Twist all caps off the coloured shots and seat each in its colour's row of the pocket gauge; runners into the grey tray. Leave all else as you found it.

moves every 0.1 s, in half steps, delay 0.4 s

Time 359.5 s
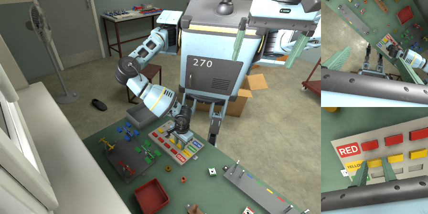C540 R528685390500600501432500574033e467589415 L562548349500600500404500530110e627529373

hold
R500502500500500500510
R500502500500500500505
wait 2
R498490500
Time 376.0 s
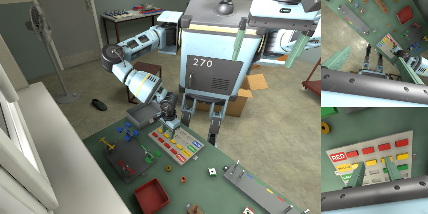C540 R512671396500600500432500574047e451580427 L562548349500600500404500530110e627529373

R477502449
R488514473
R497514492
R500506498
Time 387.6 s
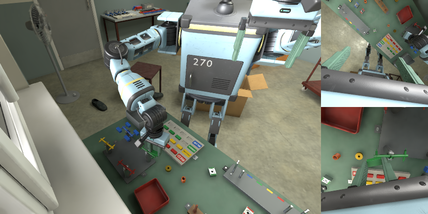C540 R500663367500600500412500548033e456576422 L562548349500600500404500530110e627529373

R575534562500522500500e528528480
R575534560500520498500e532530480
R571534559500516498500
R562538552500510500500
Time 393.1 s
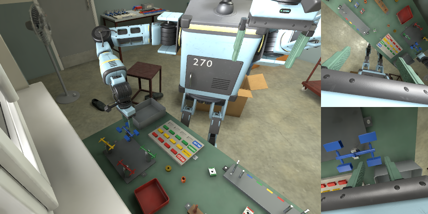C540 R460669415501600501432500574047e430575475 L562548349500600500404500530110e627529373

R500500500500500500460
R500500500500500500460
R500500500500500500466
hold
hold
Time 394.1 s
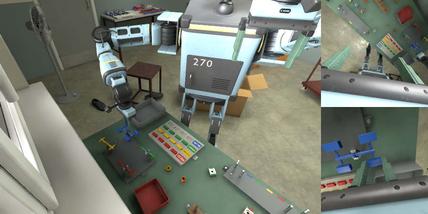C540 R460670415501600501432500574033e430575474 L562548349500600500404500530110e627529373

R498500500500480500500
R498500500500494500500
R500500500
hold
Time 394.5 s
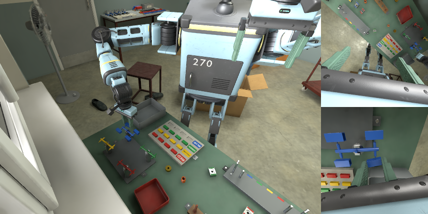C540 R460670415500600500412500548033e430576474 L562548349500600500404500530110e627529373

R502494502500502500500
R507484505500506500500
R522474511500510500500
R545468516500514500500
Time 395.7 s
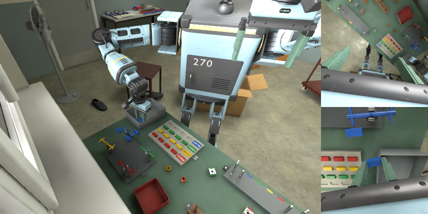C540 R480666421500600501418499557033e431577470 L562548349500600500404500530110e627529373

R594534525500512500500e553566428
R569544519e548560451
R542546512500502498500e533546473
R517536506
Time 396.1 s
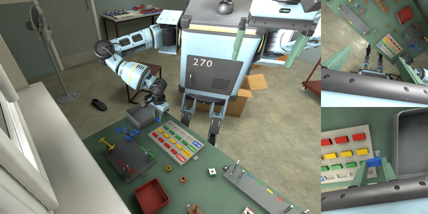C540 R504672428500600501428500569033e437587452 L562548349500600500404500530110e627529373

R502522500
hold
hold
hold
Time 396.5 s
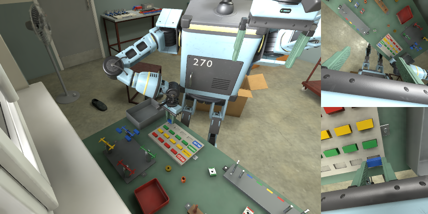C540 R519680432500600501432500573033e447600440 L562548349500600500404500530110e627529373

R500502502
R500504502
R500508500
R500508498
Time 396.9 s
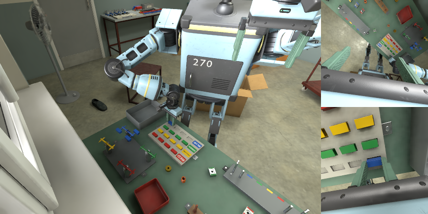C540 R520683432501600500432500573033e447601440 L562548349500600500404500530110e627529373

R500508498
R500508500
hold
hold
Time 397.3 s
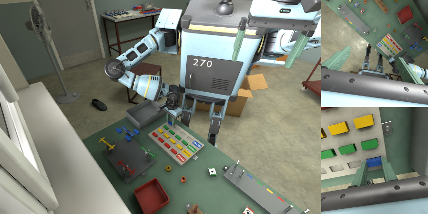C540 R520684432501600501432500573033e447602441 L562548349500600500404500530110e627529373

R500502500500500500510
R500502500500500500505
R500498500
R496482499
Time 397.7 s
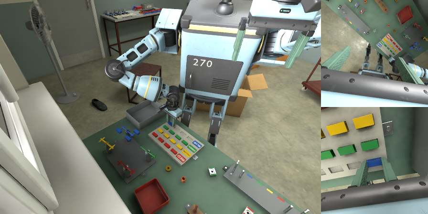C540 R520685432501600500432500573033e448603441 L562548349500600500404500530110e627529373

R485466494
R457458484500498500500
R429458471500498500509e455434540
R413460466500498500500e453428555
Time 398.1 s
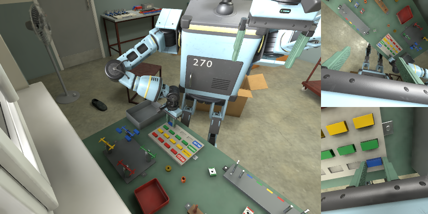C540 R520685432501600501432500573038e448603441 L562548349500600500404500530110e627529373

R406464464e456436565
R406466464500496500500e465446565
R406466462e472452562
R404464463500496500500
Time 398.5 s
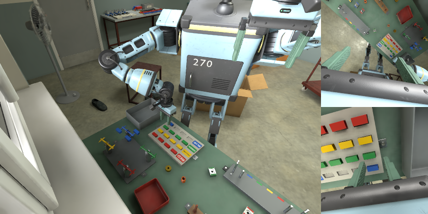C540 R509676428500600500431500573047e441593446 L562548349500600500404500530110e627529373

R404466463500496500500
R404472465500496500500
R404478463500496502500
R402488463500496502500
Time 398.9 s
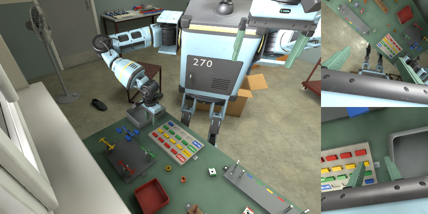C540 R488668420500600500430500571047e433581460 L562548349500600500404500530110e627529373

R406494462
R417500467500498500500
R434504475500496500500e501494492
R459510483
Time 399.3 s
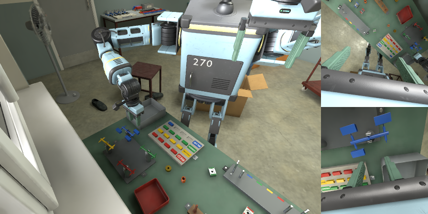C540 R467663412500600500428500569047e430576471 L562548349500600500404500530110e627529373

R481514491
hold
R498504500
hold
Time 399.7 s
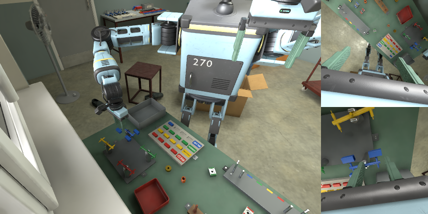C540 R451663405501600500426500567047e430574472 L562548349500600500404500530110e627529373

hold
R500512500
R500524500
R500526500
R500518500
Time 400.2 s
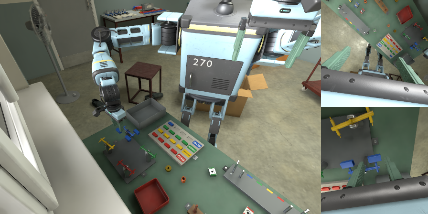C540 R449665404500600500426500567047e430575471 L562548349500600500404500530110e627529373

hold
R500502500
R500500500500500500460
R500500500500500500460
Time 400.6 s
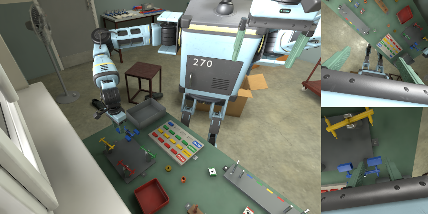C540 R449669404500600500426500567047e430576469 L562548349500600500404500530110e627529373

R500500500500500500460
R500500500500500500490
R500500500500504500490
R500500500500524500490
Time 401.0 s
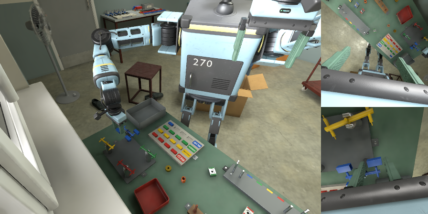C540 R449670404500600500426500567036e431577469 L562548349500600500404500530110e627529373

R500500500500544500500
R499500496498554500500
R500500498500554500500
R500500500500534500500
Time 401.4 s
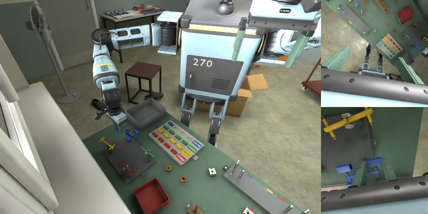C540 R449670405500600501428500570033e431577469 L562548349500600500404500530110e627529373

hold
hold
hold
R495490495500498500500
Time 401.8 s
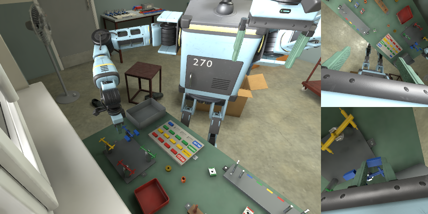C540 R449670404501600500458500591033e431577469 L562548349500600500404500530110e627529373

R497478492500496500500
R520466499500494500500e498482502
R550464509500490500500
R577476518502488500500
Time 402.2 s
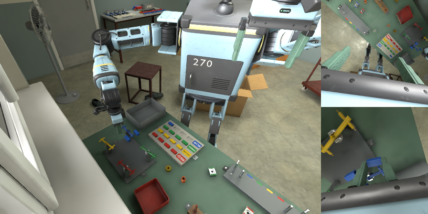C540 R449670404501600500460500592033e430577470 L562548349500600500404500530110e627529373

R598492523502486500500
R608504525500486500500
R608510525500486500500
R606516526500486500500e513512448
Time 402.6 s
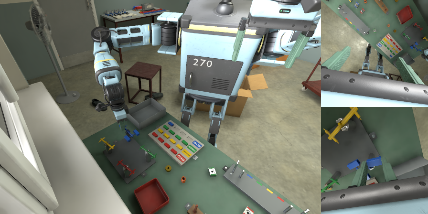C540 R456663405500600500455500589033e430575470 L562548349500600500404500530110e627529373

R605522526500484500500e520516437
R605524526500484498500e525524432
R606526526500486498500e532534425
R606526526500488500500e541540420
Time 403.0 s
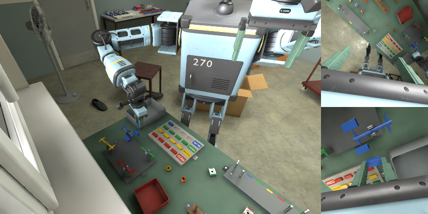C540 R479664411500600500445500584033e431577464 L562548349500600500404500530110e627529373

R605524526500490500500e552544420
R604526524500492500500e558550423
R600530525e565556429
R577538520
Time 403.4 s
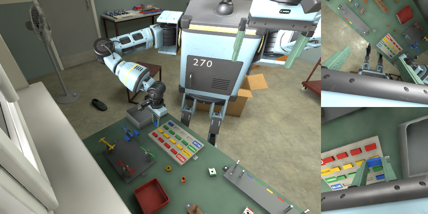C540 R502669417500600500436500577033e437582449 L562548349500600500404500529110e627529373

R552544513
R525540507
R506528503
R500516500
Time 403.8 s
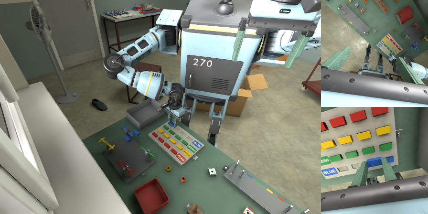C540 R523675422500600500433499574033e450593432 L562548349500600500404500530110e627529373

hold
R498500498500498500500
hold
hold
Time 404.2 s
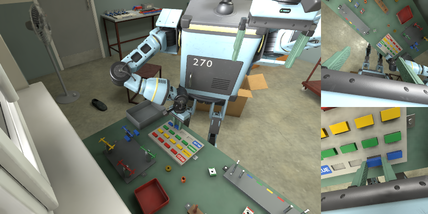C540 R528683423500600500433500574033e456601429 L562548349500600500404500530110e627529373

R500502500
R500504500500502500500
R500508500
R498508498
R500508500
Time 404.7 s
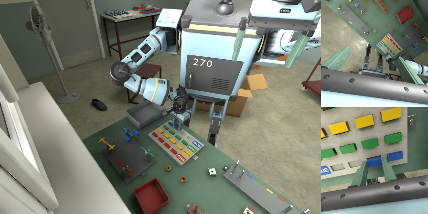C540 R528683423500600500432500574033e456601429 L562548349500600500404500530110e627529373

R500508500
hold
hold
R500500500500500500510
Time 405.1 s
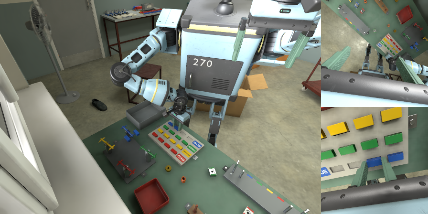C540 R528684423500600500433500574033e456602429 L562548349500600500404500530110e627529373

R500500500500500500505
R500498500
R498486500
R489470495e488474498
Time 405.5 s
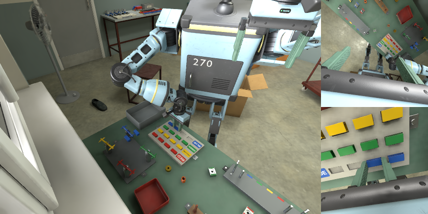C540 R528685423500600500433500574033e456602430 L562548349500600500404500530110e627529373

R462460485e467454513
R434456475500498500509e448442533
R417460467e442438548
R413466466e447442554
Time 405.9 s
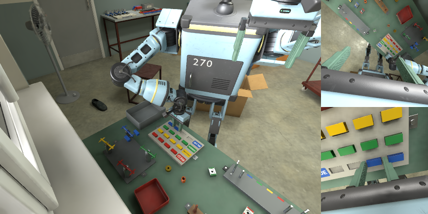C540 R528684423500600500433500574038e456602430 L562548349500600500404500530110e627529373

R410466464e453448555
R410468464e459454556
R409468466502498500500e465460555
R410466464e471462552
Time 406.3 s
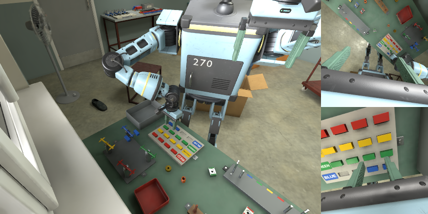C540 R515675418500600500432500574047e446590436 L562548349500600500404500530110e627529373

R411470466e478470547
R414474465
R425486472500498500500
R440498478
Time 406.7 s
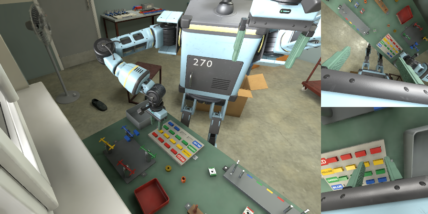C540 R496668410500600500432500573047e437580448 L562548349500600500404500530110e627529373

R464508487
R485514494
R496512499
hold
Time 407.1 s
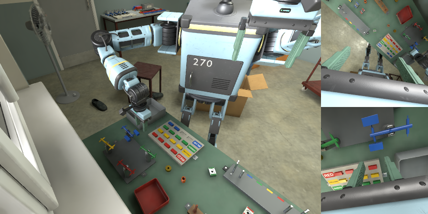C540 R478663403501600501431500573047e433575457 L562548349500600500404500530110e627529373

hold
hold
R500512500
R500522500
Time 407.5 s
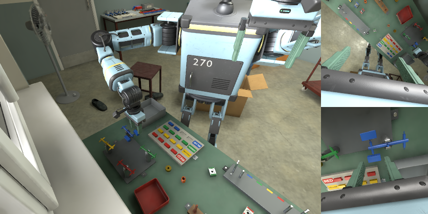C540 R473665401501600501431500572047e433576458 L562548349500600500404500530110e627529373

R500524500
R500516500
R500508500
hold
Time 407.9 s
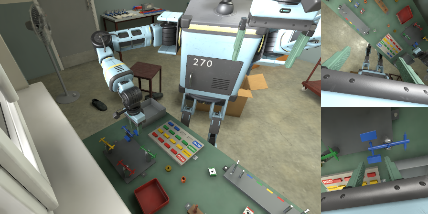C540 R473667401501600501431500572047e433576458 L562548349500600500404500530110e627529373

hold
R500500500500502500460
R500500500500502500460
R500500500500500500460
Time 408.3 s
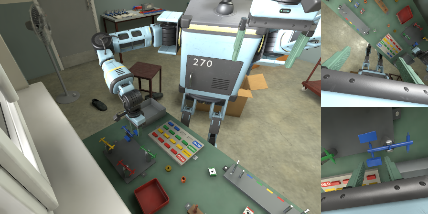C540 R473670401501600501431500572047e434578457 L562548349500600500404500530110e627529373

R500500500500500500490
R500500500500504500490
R500500500500522500490
R500500500500544500500e500498498
R503500504500556500500
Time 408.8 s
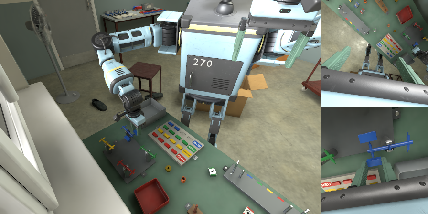C540 R473670401501600501431500573033e434578457 L562548349500600500404500530110e627529373

R503500504502554500500
R500498500500532500500
hold
hold
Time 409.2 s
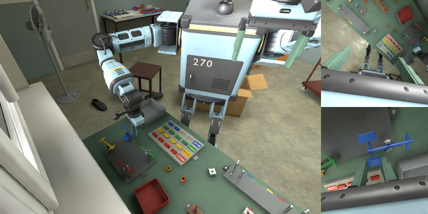C540 R473670400501600500444501583033e434578457 L562548349500600500404500530110e627529373

R500500498500500500500
R500498500
R505490503500498500500
R509480507500494500500
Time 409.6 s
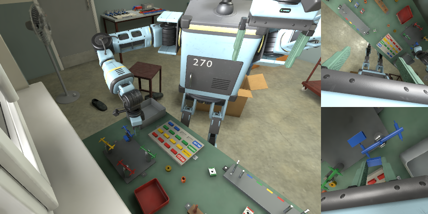C540 R473670401501600500467500594033e433578457 L562548349500600500404500530110e627529373

R523470509500490500500
R542466510500486500500
R568482513500484500500e510494470
R591506516500482500500e521506447
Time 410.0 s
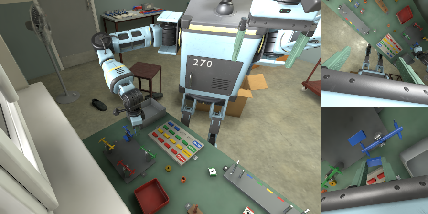C540 R474668402501600500466500594033e433578457 L562548349500600500404500530110e627529373

R601520518500480500500e529518433
R601524518500480500500
R599524519500480500500
R601522518500482500500
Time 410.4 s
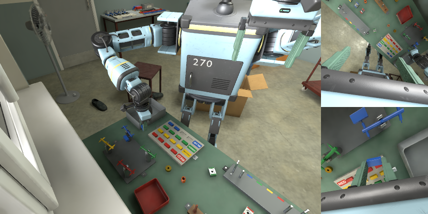C540 R485663404500600500456500590033e434576455 L562548349500600500404500530110e627529373

R601522518500482500500e557532428
R601524516500484500500e565534429
R597524517500488500500e568538434
R593528517500490498500e569544444
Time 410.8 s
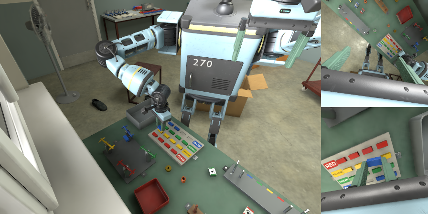C540 R507668409500600500443500582033e441581440 L562548349500600500404500530110e627529373

R570536513
R544542508
R519538505
R504526501
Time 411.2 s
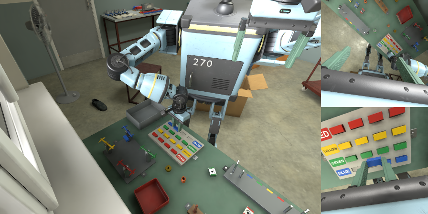C540 R528674413500600500435499576033e455589425 L562548349500600500404500529110e627529373

R500514500
R500504500
hold
hold
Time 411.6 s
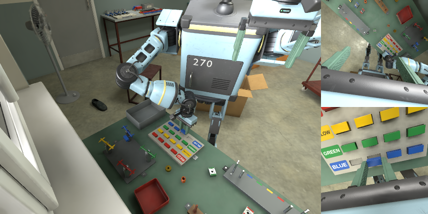C540 R537682414500600500434500575033e464598420 L562548349500600500404500530110e627529373

R498504500
R498506500
R498508500
R498510498
R500510498
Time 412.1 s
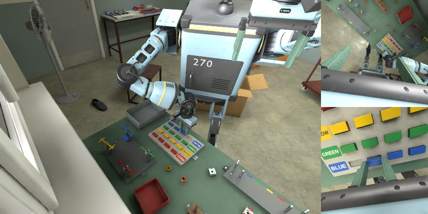C540 R537683414500600500434500575033e465599420 L562548349500600500404500530110e627529373

R500508500
hold
hold
R500504500502498502510
